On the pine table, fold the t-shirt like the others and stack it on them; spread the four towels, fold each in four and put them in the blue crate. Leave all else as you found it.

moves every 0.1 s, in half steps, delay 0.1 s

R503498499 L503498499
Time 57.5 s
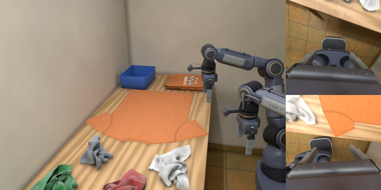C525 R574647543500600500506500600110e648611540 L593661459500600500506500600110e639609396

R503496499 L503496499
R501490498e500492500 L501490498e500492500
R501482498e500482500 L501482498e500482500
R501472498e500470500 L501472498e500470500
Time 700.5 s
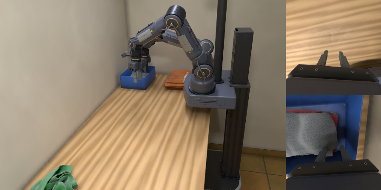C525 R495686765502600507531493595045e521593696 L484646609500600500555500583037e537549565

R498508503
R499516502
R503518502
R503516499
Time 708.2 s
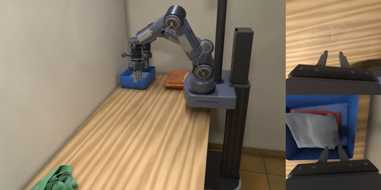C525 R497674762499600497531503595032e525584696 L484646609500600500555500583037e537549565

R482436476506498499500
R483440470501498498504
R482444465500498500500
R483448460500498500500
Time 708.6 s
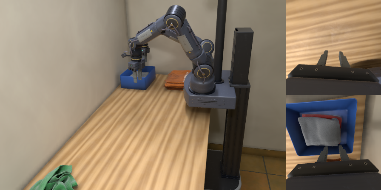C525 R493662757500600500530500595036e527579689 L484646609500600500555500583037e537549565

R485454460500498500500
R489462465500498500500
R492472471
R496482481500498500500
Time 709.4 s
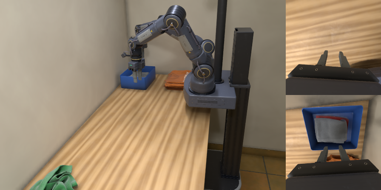C525 R489651748500600500528500596036e529574682 L484646609500600500555500583037e536549565

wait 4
R509494489500496500500
R518490476500494500500
R525484461500490500500
R531482451500486500500e529466462
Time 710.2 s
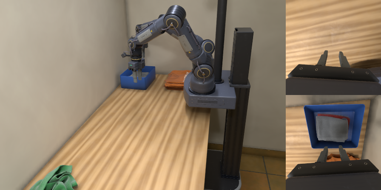C525 R492650743500600500524500597036e531572678 L484646609500600500555500583037e537549565

R537478443500484500500
R540478438500482500500
R540476438500482500500
R541476436500482500500
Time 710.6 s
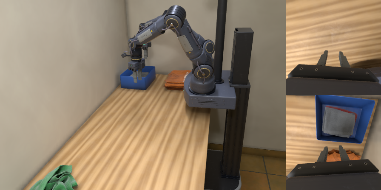C525 R499645731500600500511500599036e540563668 L484646609500600500555500583037e537549565

R541476436500482500500
R540476438498482499500
R537480446499484497500
R532482454500486500500
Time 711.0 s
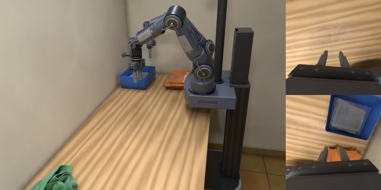C525 R507641719500600500499500600036e550557658 L484646609500600500555500583037e537549565

R524486463500490500500
R518490476500492500500
R510496488
hold
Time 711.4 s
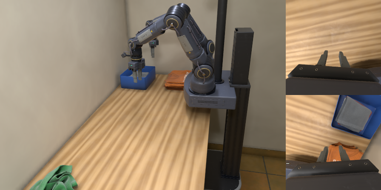C525 R511639713500600500493500600036e556555654 L484646609500600500555500583037e536549565

hold
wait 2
R498502496496500502500
R489506491494498506500
R480512483491496511500
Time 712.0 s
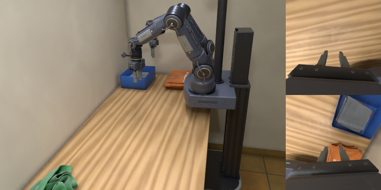C525 R510639712499600499493501600036e556555654 L484646609500600500555500583037e536549565

R471518474488494516500
R465520466484494518500
R458522459480492523500
R450520451477494528500
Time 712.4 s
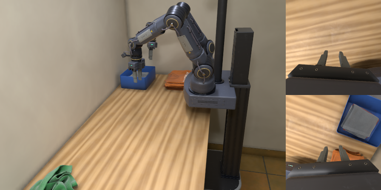C525 R503643706488599489488509599036e556553658 L484646609500600500555500583037e537549565

R444516447475496531500
R441508443476498534500
R438502441475502539500
R437494443475506539500
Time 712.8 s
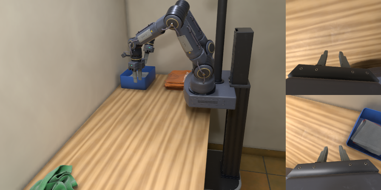C525 R491646695467590473482522596036e557550666 L484646609500600500555500583037e537549565

R438486446475512539500e509484549
R443480452476516537500e513482554
R449474458476520534500e516482556
R456470465478524531500e516486553
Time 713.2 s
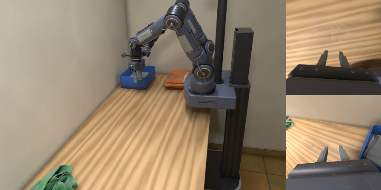C525 R478644684442573463483534593036e559547676 L484646609500600500555500583037e537549565

R465470470479528525500e520486553
R476474475482532517500e522486555
R489480481485532509500e524488556
R500490488493530500500e523490553
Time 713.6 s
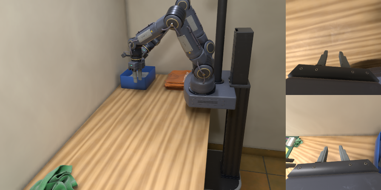C525 R471639678425558468496544589036e564544687 L484646609500600500555500583037e537549565

R507510500506524487500e515496550
R509528515521514478500e504502545
R512538529533504471500e495508542
R518540535535498468500e488512537
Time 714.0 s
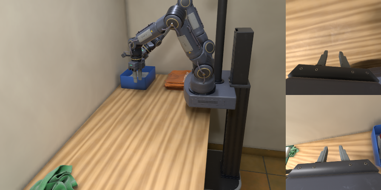C525 R472642679428567483512537592036e566544696 L484646609500600500555500583037e536549565

R522534536534494465500e486512536
R532530532531488463500e486514536
R537522528527486462500
R540516523522484462500
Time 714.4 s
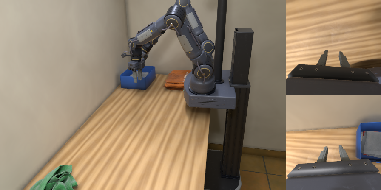C525 R477649686447585497513511599036e564546703 L484646609500600500555500583037e536549565

R543508518518482461500
R545502512513482465500e492514531
R546498510510480466500e495514530
R543494506506480468500e494512527
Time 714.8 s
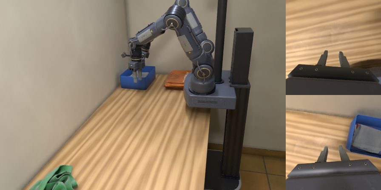C525 R485650689471596502501498600036e563549709 L484646609500600500555500583037e537549565

R540490504502482471500e493510522
R537488502502484475500e495508518
R534488503500486478500e496510517
R528488501499488483500e499508513
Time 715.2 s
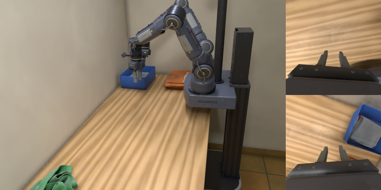C525 R493649690490599502487497599036e562550713 L484646609500600500555500583037e536549565

R523488501499490487500e498506511
R517490499499492490500
R512494500498494492500
R507496500
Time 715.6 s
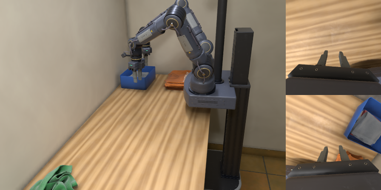C525 R497646690499600500481500598036e562551715 L484646609500600500555500583037e537549565

hold
hold
hold
hold
B501504501
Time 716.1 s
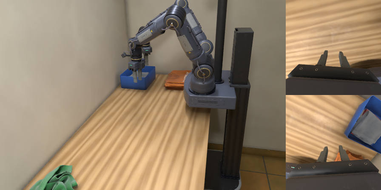C525 R497646690500600500480500598036e562551715 L484646609500600500555500583037e537549565

B502510502
B504518503
B505525504
B507532506
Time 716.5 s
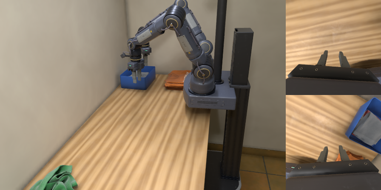C525 R495646685500600500479500598036e559551709 L482646604500600500555500584037e534549558

B508538507
B510544509
B511549510
B512555511
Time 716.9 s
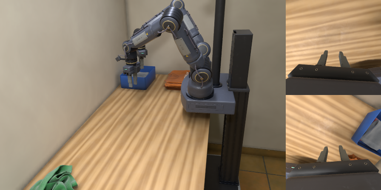C525 R486646668500600500477500597036e549551691 L476646586500600500553500585037e528549540

B513560511
B513564512
B514567513
B515571513
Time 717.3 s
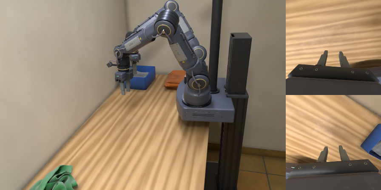C525 R474646641500600500474500597036e536551665 L466646559500600500550500587037e520549514

B516573514
B516575514
B515574514
B516575514
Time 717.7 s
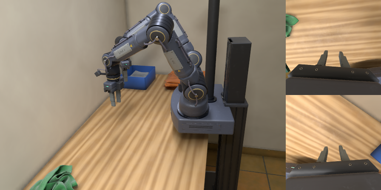C525 R461646607500600500470500595036e522551634 L456646525500600500546500589037e512549482

B516574514
B516573514
R500500500 B515571514
B514569513
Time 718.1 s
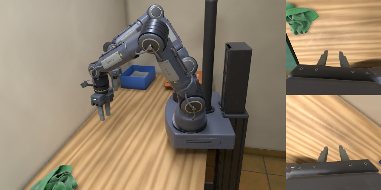C525 R449646573500600500466500594036e509551603 L448646491500600500543500590037e505549451

B513564512
B513561511
B512557511
B511552510
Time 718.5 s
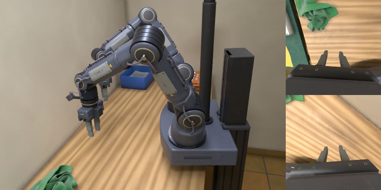C525 R440646544500600500463500593036e499551576 L441646462500600500540500592037e500549424

B510545509
B509540508
B507532506
B506526505
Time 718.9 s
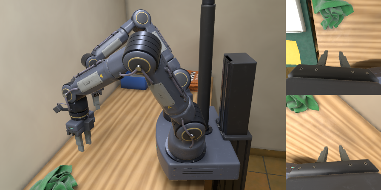C525 R434646523500600500461500592036e493551558 L437646440500600500537500593037e498549406

B504519504
B502512502
hold
hold
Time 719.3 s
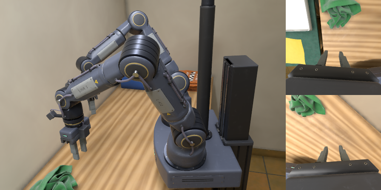C525 R432646515500600500460500592036e491551552 L436646432500600500537500593037e497549400

hold
hold
hold
R495504492500502500500 L491502496500506500500
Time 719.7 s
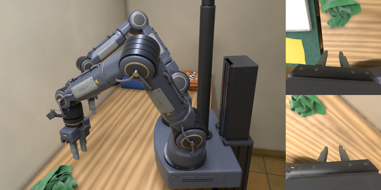C525 R432646515500600500460500592036e491551553 L436646433500600500537500593037e497549400

R485512486500504500500 L477504495500514500500
R476520478500506500500 L464510493500524500500
R471526472500506500500 L453516491500528500500
R467530467500508500500 L446522491500534500500
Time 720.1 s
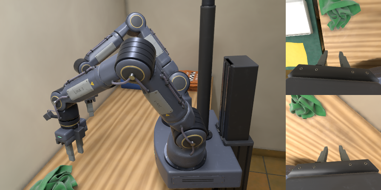C525 R428649512501600500463500593036e485554549 L431648432500600500547500588037e491553400

R463536465499508502500 L441526493500536500503
R463540465501508503500 L439530494500538500500
R462544466502510501500 L440536497499538502500
R462546466500510500500 L441538500501538503500
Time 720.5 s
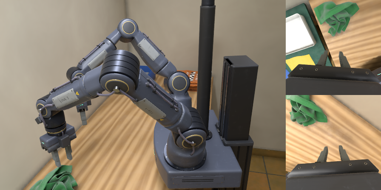C525 R420657504500600500468500595036e475561542 L418654430501600500569499573041e479561400

R461546468499510502500 L441540503501538503500
R463548469499510502500 L442542508499538502500
R465550470497510501500 L445544512499538502500
R465554470496510500500 L445548515500538504500
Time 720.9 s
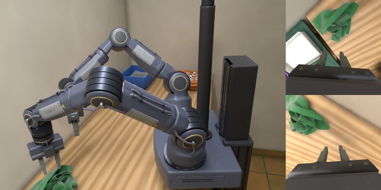C525 R412668498500600500475500597036e467570536 L405663431500600500586500551040e469572401

R463556472496512500500 L444556514498538506500
R465560473493512500500 L444562516497538508500
R467560474493510500500 L447564516497536508500
R471556479494510501500 L453560515498532506500
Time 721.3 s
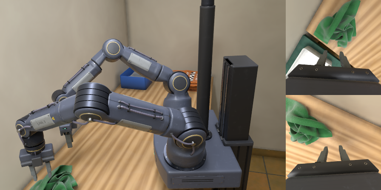C525 R404681491501600495484505599036e459582531 L392677434496600499597504523040e460584405

R476548482496508500500 L459552512500526504500
R483534486496506500500 L470538509500520504500
R489524491497504501500 L481528507500514504500
R496510495499504502500 L492514505
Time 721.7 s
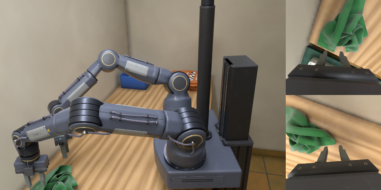C525 R399689488501600493488507599036e456590528 L386685436494600500599506509040e455594408

R501504498 L499504502499502502500
L502498501
hold
hold
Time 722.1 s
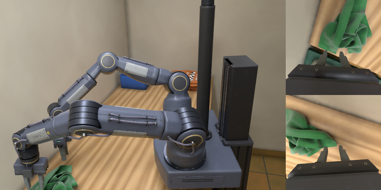C525 R399690488501600493490507599036e455590527 L385687437493600499599507507040e454594409

hold
hold
R502498501
L503498499
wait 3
R502502501500498500500 L503502499500502500500
R503506499500496500500 L505506496
R503510499500494500500 L505512492501502498500
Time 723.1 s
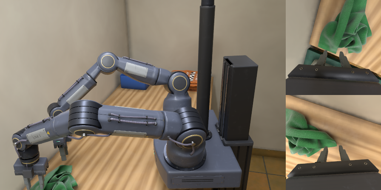C525 R399691487501600493488507599036e455591527 L385688436493600500600507506040e455595408

R503514499500492500500 L506516490501504498500
R503518499500490500500 L506522490499506497500
R501522498500490500500 L505524492498506499500
R501522498499490502500 L504524491500506500500
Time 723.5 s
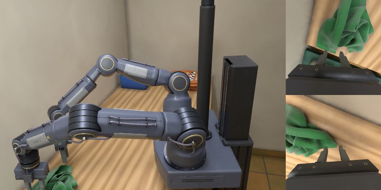C525 R399695487502600493482507598036e454594527 L386692434494600500600506503040e454597407

R503524499499490502500 L505524492501506498500e493528493
R504524500500490500500 L505526492499506497500e494530494
R502524501500490500500 L505526496499506497497
R502524501500490500500 L504526498
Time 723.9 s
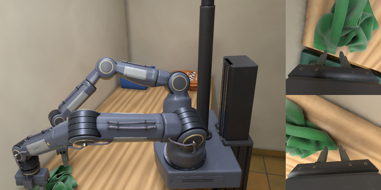C525 R399700487502600493475507597036e453598526 L386697432496600500600504498040e453602406

R502524501500490500500 L503524499500504500500
R503522499 L503522499
R503520499 L503520499
R502512501 L502514501500500500500
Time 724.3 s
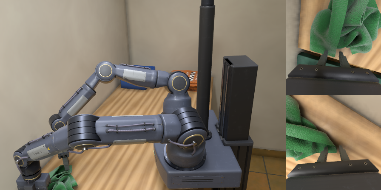C525 R399705487502600493471507595036e452601526 L386702432496600500600504497037e452605406

R502508501 L502510501
R502504501
hold
hold
L502498501500500500497
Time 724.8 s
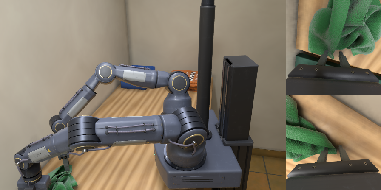C525 R399706487502600493471508595036e452602526 L386704432497600500600503497038e452606406

hold
R502504501500500500495 L502498501500500500494
R503504499 L500498500
R504504498497500501491 L497500501500500500496
R505504496
R505502496498500499496 L499498502499500502497
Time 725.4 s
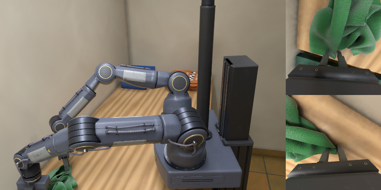C525 R399706486502600492471509595027e452602526 L386704432497600500600503497028e452607407

R505504496498500499500 L499496502
R505504496498500499497 L497498501499500502496
R505502496498500499500 L497498501
R505504496497500498496 L497498501502500501496
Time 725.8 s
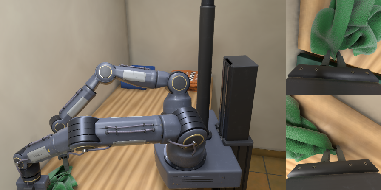C525 R399706486503600491470510595020e452603526 L385704432496600500600504497021e452607407

R507504497 L497498501
R507504497496500500497 L497498501501500503497
R506504494496500500500 L497498501
R507502497497500498497 L497498501499500502496
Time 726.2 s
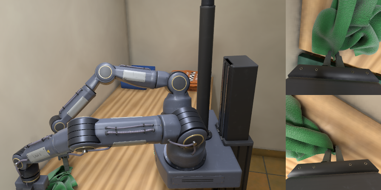C525 R399706485503599488471513595013e452603528 L384704432495600501600506497014e452607407

R506502494 L497500501499500502500
R505504496500500500495 L499498502500500504495
R506502494500500500495 L499498502500500504495
L497498501500500504500
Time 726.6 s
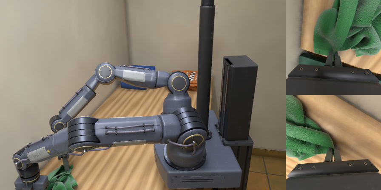C525 R400706484504599487471514595004e452603527 L383704432492600500600508497005e452607407

R507504497 L497500501500500504500
hold
L500498500501500503500
hold
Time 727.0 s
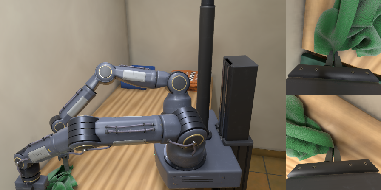C525 R400706483504599487471514595004e452603527 L383704432491600500599509497005e452606407

hold
hold
R504488500 L504484500
R506470502500498500500 L506466502
R508446503500496500500e506470513 L508446503500500500500
